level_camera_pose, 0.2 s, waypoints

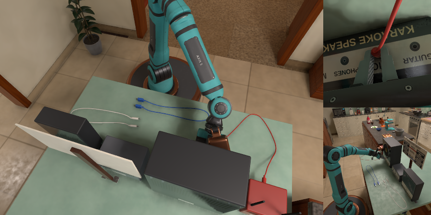R 139 823 235, -25 59 -77, 95 0 -31, 14. Camera 881, -4 86 51, 100 4 0
R535706309475559423595500469014

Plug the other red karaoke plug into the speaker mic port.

R535706309475559423595500469028
